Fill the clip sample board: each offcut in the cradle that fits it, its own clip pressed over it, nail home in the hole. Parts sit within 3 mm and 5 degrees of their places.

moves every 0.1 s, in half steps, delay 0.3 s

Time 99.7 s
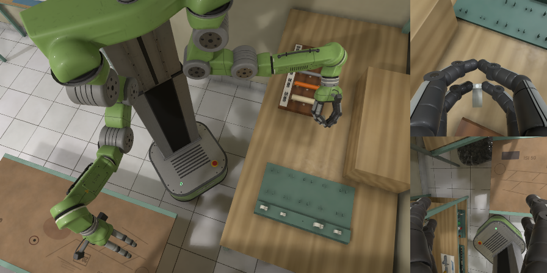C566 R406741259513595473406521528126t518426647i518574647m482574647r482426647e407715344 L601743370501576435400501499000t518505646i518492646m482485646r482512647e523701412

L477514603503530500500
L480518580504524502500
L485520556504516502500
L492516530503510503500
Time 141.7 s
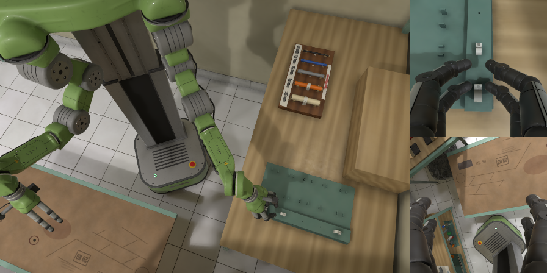C566 R338741284506595471417521552126t518426647i518574647m482574647r482426647e362715366 L544763289554582481466500406015t518515647i518483647m482483647r482517647e479710372

Lt500494500i500505500m500501500r500499500
Li500505500
Li500505500
Lt500497499i500503499m500506498r500494498
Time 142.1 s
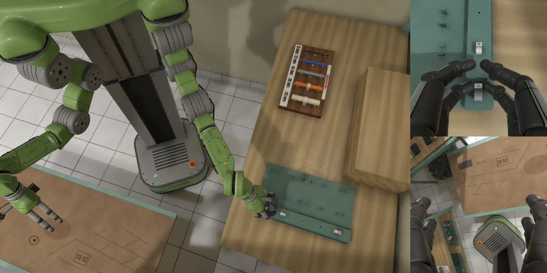C566 R338741284506595471417521551126t518426647i518574647m482574647r482426647e362715366 L543763289554582481466500406004t518509647i518488647m482487647r482513647e479710373

Lt500494497i500508496m500511496r500489496
Lt500496497i500505497m500508497r500492497
hold
Li500504498
L499492501
L499484501
L500476503t500497499
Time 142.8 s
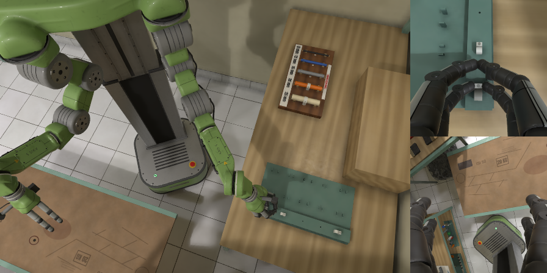C566 R338741284506595471417521551126t518426647i518574647m482574647r482426647e362715366 L543763289554582481466500406000t518505646i518492647m482488647r482512647e479710373

L500474503
L501468501
L501464501
L500476503
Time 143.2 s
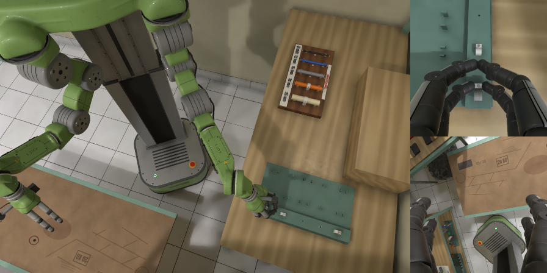C566 R338741284506595471417521552126t518426647i518574647m482574647r482426647e362715366 L543761289554582481466500406000t518505646i518492646m482488647r482512647e479709373

L499490501
Li500503498
hold
hold
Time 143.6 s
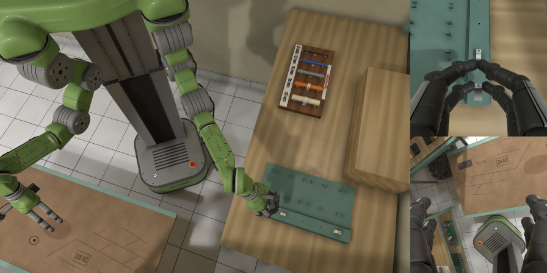C566 R338741284506595471417521552126t518426647i518574647m482574647r482426647e362715366 L543755289554582480466500406000t518505646i518492646m482488647r482512647e479707373

L506474503t500498499
L517452506500504500500
L549454514500514500500
L583476523500524503500
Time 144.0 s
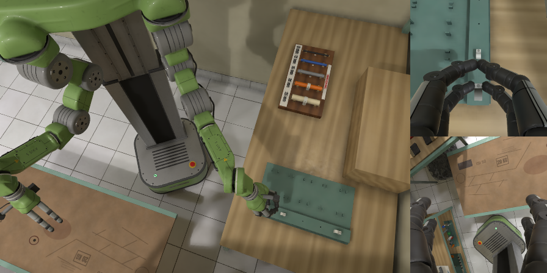C566 R338741284506595471417521552126t518426647i518574647m482574647r482426647e362715366 L543755289554582481466500406000t518504646i518492646m482488647r482512647e479707372

L605486529499530501500
L608490532500532500500
L602490540499534499500
L597490549499534499500
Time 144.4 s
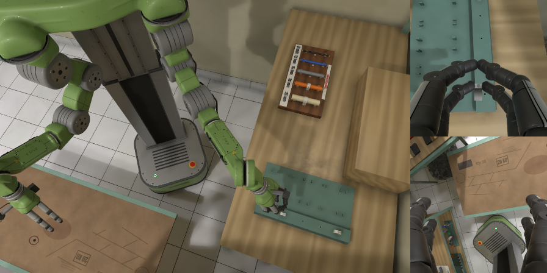C566 R338741284506595471417521551126t518426647i518574647m482574647r482426647e362715366 L552747291552582476458500409000t518505646i518492646m482488647r482512647e483705373

L589490561499534499500
L582490568500534500500
L575492578500534500500
L567494585499532499500
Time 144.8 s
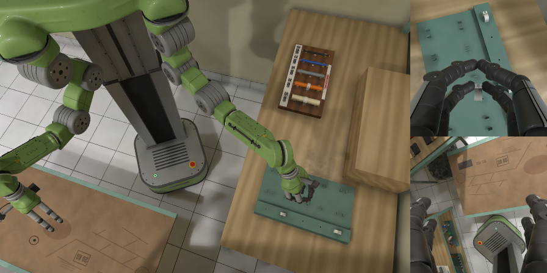C566 R338741284506595471417521551126t518426647i518574647m482574647r482426647e362715366 L574746299545582464438500422000t518505646i518492646m482488647r482512647e493704377

L557496595499532499500
L547496599500532500500
L537496603500532500500
L529498605500530500500
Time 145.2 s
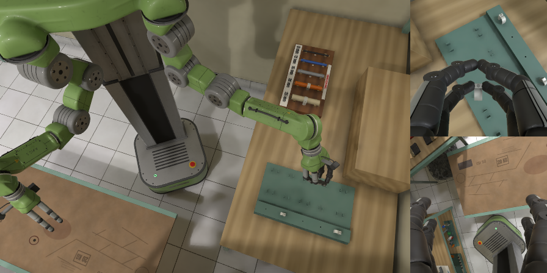C566 R338741284506595471417521551126t518426647i518574647m482574647r482426647e362715366 L589744313535582455421500438000t518505646i518492646m482488647r482512647e503703383

L520500608500528500500
L515498611500528500500
L505500612500526500500
L499500612501526501500
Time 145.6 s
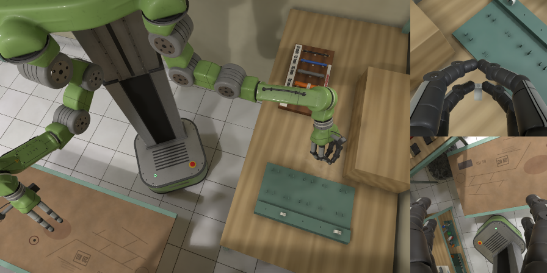C566 R338741284506595471417521551126t518426647i518574647m482574647r482426647e362715366 L598744334524582448409500458000t518505646i518492646m482488647r482512647e510701392

L492500610501526501500
L488500611500524500500i500504499
L482502611500524500500
L478502610503524500500
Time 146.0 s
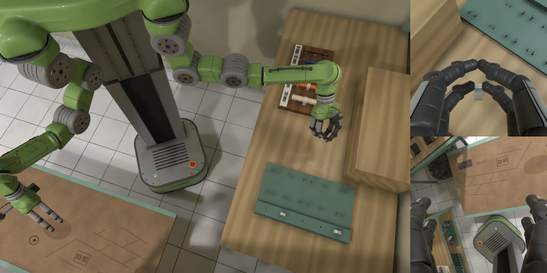C566 R338741284506595471417521551126t518426647i518574647m482574647r482426647e362715366 L599745356514582444403500475000t518505646i518492646m482488647r482512647e514699402

L474502608503522500500
L469502607501522501500e506492544
L464504607501522501500
L461504607501522501500
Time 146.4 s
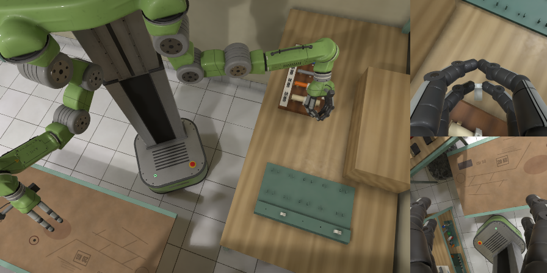C566 R339741284506595471417521551126t518426647i518574647m482574647r482426647e362715366 L596745379505582442400500493000t518505646i518492646m482488647r482512647e516697411

Re500498500 L457504605501520501500e499498542
L454504602501520501500e499498542
L450506601501520501500e498492541
L450504601501520501500e499484542
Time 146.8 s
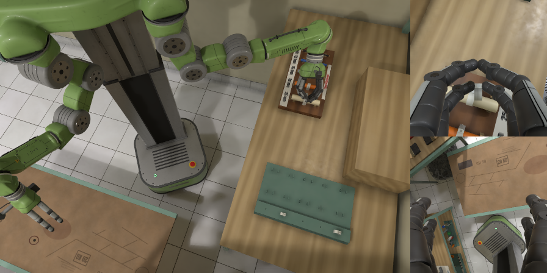C566 R339741284506595471417521551126t518426647i518574647m482574647r482426647e362715366 L589746401496582443400501508000t518505646i518492646m482488647r482512647e517695420

L451506599501520501500
L453508595501518501500
L462512576501514501500
L472514555501510501500
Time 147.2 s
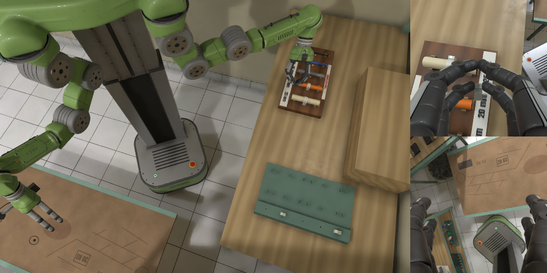C566 R339741284506595471417521552126t518426647i518574647m482574647r482426647e362715366 L580747422488582444402501522000t518505646i518492646m482488647r482512647e515694429

L484510527501506501500
hold
hold
hold
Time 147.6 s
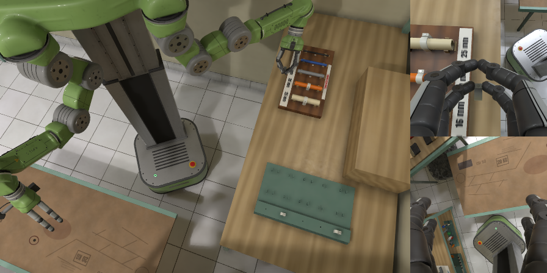C566 R338741284506595471417521551126t518426647i518574647m482574647r482426647e362715366 L572749437483582445405501531000t518505646i518492646m482488647r482512647e515692436

hold
L499498501
B501503500
B503513500
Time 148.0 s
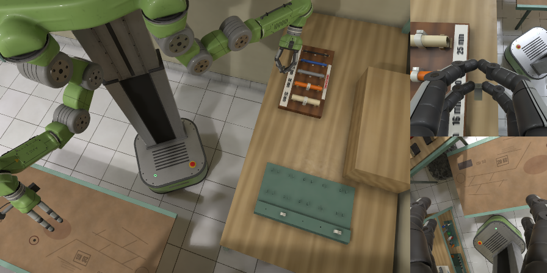C566 R339741284506595471417521551126t518426647i518574647m482574647r482426647e362715366 L571750439481582446406500533000t518505646i518492646m482488647r482512647e516692437

B507526500
B511539501
B514547501
B514551502
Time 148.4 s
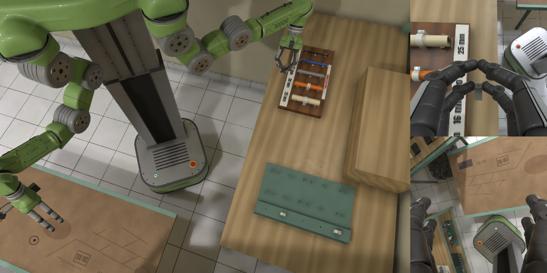C566 R339742284506595471417521551126t518426647i518574647m482574647r482426647e364715366 L572750439481582446406500533000t518505646i518492646m482488647r482512647e518692437

B514549501
B512542501
B509531500
B505518501
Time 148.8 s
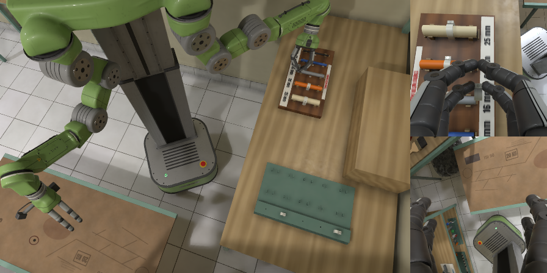C566 R360741284506595471417521551126t518426647i518574647m482574647r482426647e383715366 L592751440481582446405500533000t518505646i518492646m482488647r482512647e536692437

hold
L490494501
hold
hold
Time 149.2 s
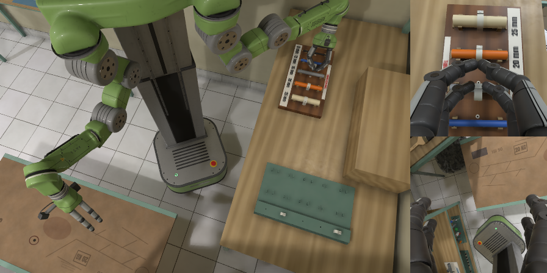C566 R374741284505595471417521551126t518426647i518574647m482574647r482426647e397715366 L606751440481582446405499533000t518505646i518492646m482488647r482512647e550692437

hold
hold
hold
hold
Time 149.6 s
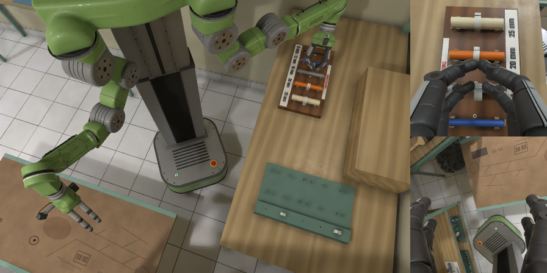C566 R373742284506595471417521551126t518426647i518574647m482574647r482426647e397715366 L605750441482582446405500532000t518505646i518492646m482488647r482512647e550692438

hold
hold
hold
hold
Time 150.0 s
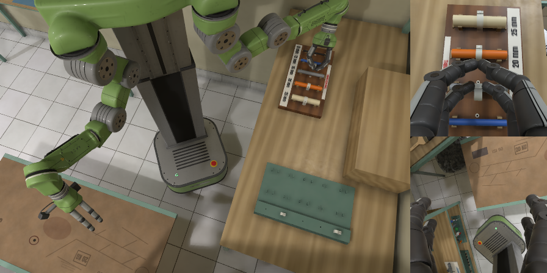C566 R374741284506595471417521551126t518426647i518574647m482574647r482426647e397715366 L606751441481582446405500532000t518505646i518492646m482488647r482512647e550692438

hold
hold
hold
hold
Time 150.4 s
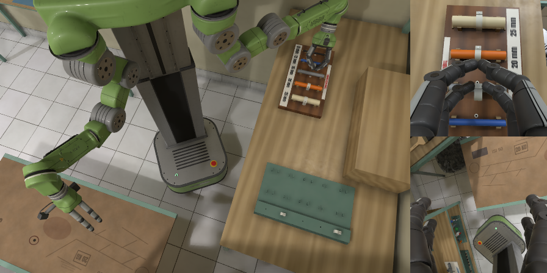C566 R374741284506595471417521551126t518426647i518574647m482574647r482426647e397715366 L606750441481582446405500532000t518505646i518492646m482488647r482512647e550692438

L497514494
L499530490500502500500
L497540491
L499536496
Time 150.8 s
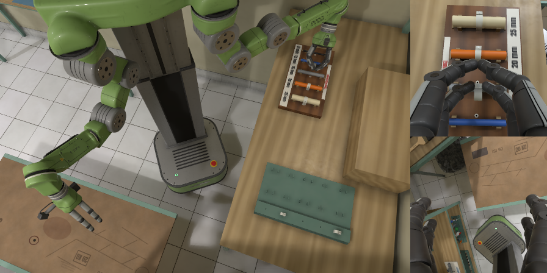C566 R374741284506595471417521551126t518426647i518574647m482574647r482426647e397715366 L606750441481582446405500532000t518505646i518492646m482488647r482512647e550692438

L497528500
L499518501
L499512501
L497508500
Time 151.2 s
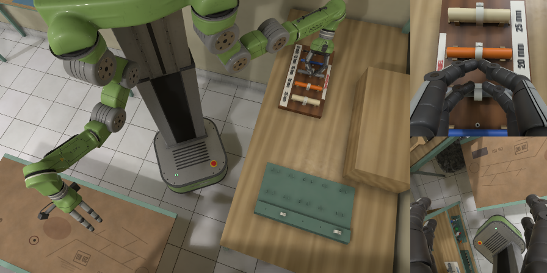C566 R374741284506595471417521551126t518426647i518574647m482574647r482426647e397715366 L606758439480582446406500533000t518505646i518492646m482488647r482512647e550697437

L497506500
hold
hold
hold
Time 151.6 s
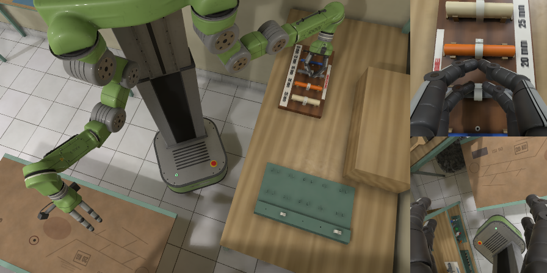C566 R374741284506595471417521551126t518426647i518574647m482574647r482426647e397715366 L606761439481582446406500533000t518505646i518492646m482488647r482512647e551700437

hold
Lt500499499i500502499m500506498r500494498
Lt500506500i500496500m500501499r500499499
Lt500513500i500490500m500495499r500505499
Lt500514500i500489500m500493499r500507499
Li500491501m500493500r500507500
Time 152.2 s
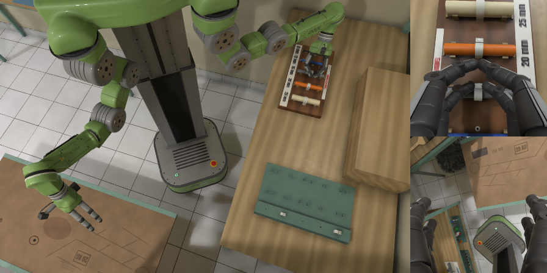C566 R374741284506595471417521551126t518426647i518574647m482574647r482426647e397715366 L606761439481582446406500533000t518505646i518492646m482488647r482512647e550700437

Lt500504500m500496500r500504500
Li500498500
Lt500499500i500501500
L497494500501500499500i500501500
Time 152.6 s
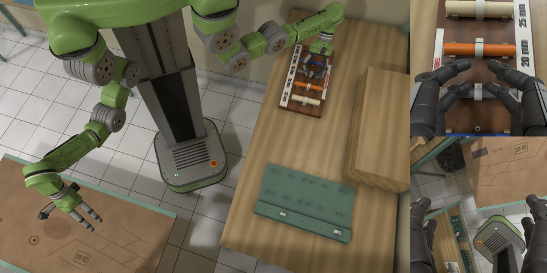C566 R374741284506595471417521551126t518426647i518574647m482574647r482426647e397715366 L606761439481582446406500533020t518519646i518482646m482482646r482518646e550700437

L497486500504500499500
L497484497510500496500
L497490494519500493500
L496494493527500491500e468518464
Re500500500 L495496491533500488500e464514460
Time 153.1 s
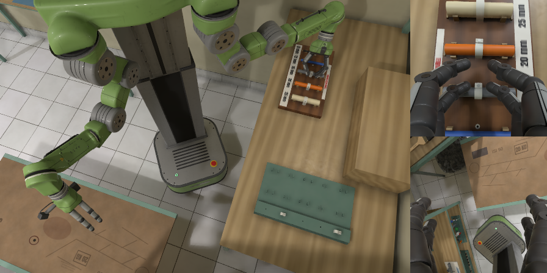C566 R374741284506595471417521551126t518426647i518574647m482574647r482426647e397715366 L606760439482583448406500533021t518519646i518481647m482481646r482519646e550700437

L495498491534500489500
L496500493534500489500
L497500494529502489500
L497500497523502492500
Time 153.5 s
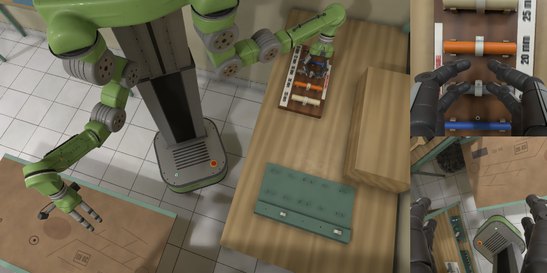C566 R374741284506595471417521551126t518426647i518574647m482574647r482426647e397714366 L605759438488593465406500533021t518519646i518481647m482481646r482519646e544702430

L497498500514500495500
L497498500
hold
L499500501500500500500
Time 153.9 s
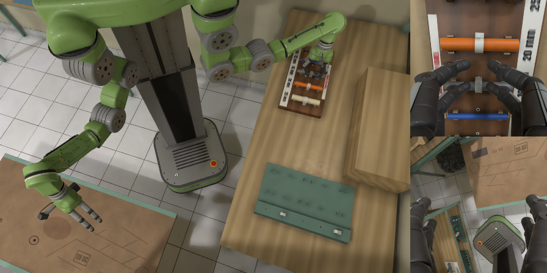C566 R374741284506595471417521551126t518426647i518574647m482574647r482426647e397715366 L605760438494598484406500534021t518519646i518481647m482481646r482519646e537707423

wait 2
Lt500496500i500505500m500504500r500496500
hold
Lt500496500i500505499m500504500r500496500
Lt500496500i500506499m500504500r500496500
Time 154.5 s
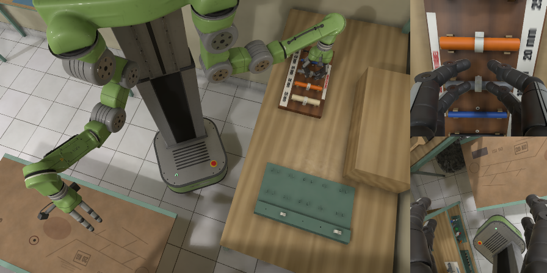C566 R374741284506595471417521551126t518426647i518574647m482574647r482426647e397715366 L605760438495599485406500533021t518519646i518481647m482481646r482519646e536708422

Lt500496500i500505500m500504500r500496500
Lt500496500m500504500r500496500
Lt500496500i500504500m500504500r500496500
Lt500496500i500505500m500504500r500496500
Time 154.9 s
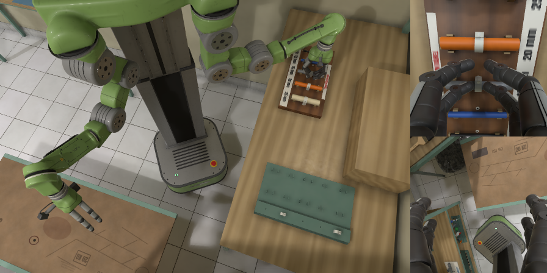C566 R374741284506595471417521551126t518426647i518574647m482574647r482426647e397715366 L605760438495599485406500533009t518513646i518488646m482486646r482514646e536708422

Lt500496500i500505500m500504500r500496500
Lt500496500i500504500m500505500r500496500
L500502500t500496500m500505500r500495500
L500506500t500497499i500505498m500503499r500496499
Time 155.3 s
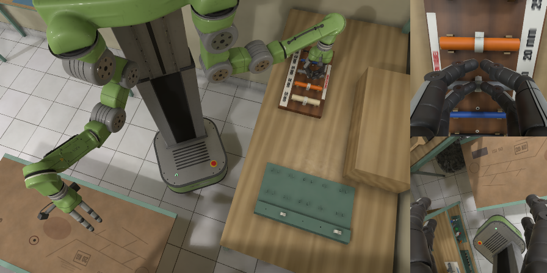C566 R374741284506595471417521551126t518426647i518574647m482574647r482426647e397715366 L605760438495599485406500533000t518508646i518493647m482490646r482510646e536708422

L499510501t500496498i500508497m500505498r500495498
L499512501t500496498r500495497
L499510501m500505498r500495498
L497508500501500501500
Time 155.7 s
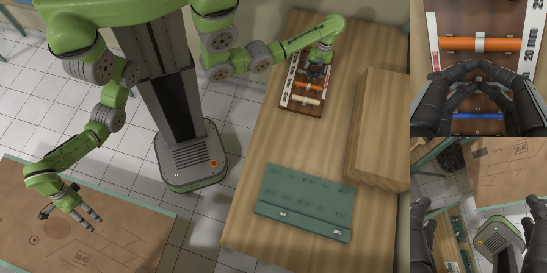C566 R374741284506595471417521551126t518426647i518574647m482574647r482426647e397715366 L605761438495599485406500533000t518506647i518493647m482493647r482507647e537709422

hold
R501498501
hold
L497510500i500506497
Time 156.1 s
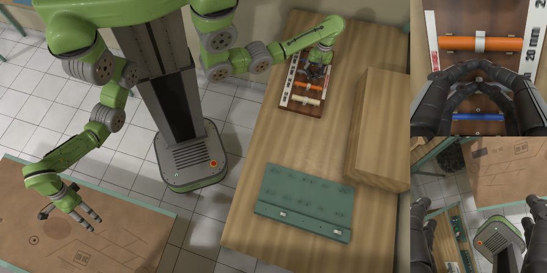C566 R374741284506595471417521551126t518426647i518574647m482574647r482426647e397715366 L606761438495599486406500533000t518507647i518494647m482494646r482506646e537709422

L497514500t500497498r500496498
L497518500
L497524500499498501500
L497526500m500503499r500496499
L497528500i500505498
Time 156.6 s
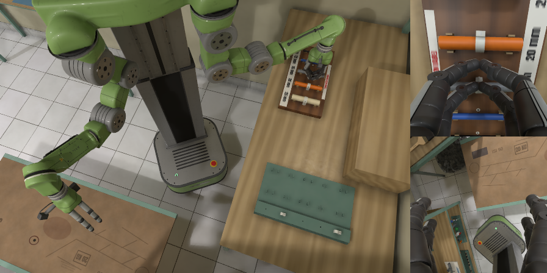C566 R374741284506595471417521551126t518426647i518574647m482574647r482426647e397715366 L606761438495599486406500533000t518507647i518494647m482494646r482506646e537709422

L496528501
hold
L499522501
L499512501t500497499r500497500
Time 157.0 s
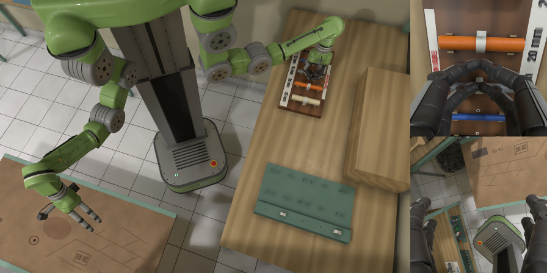C566 R373742284506595471417521551126t518426647i518574647m482574647r482426647e397715366 L606762438496599487405501532000t518507646i518495647m482494645r482507645e536710422

L499502501
L499494501497502503500i500504498
L497490503m500503499
L497490500m500503499
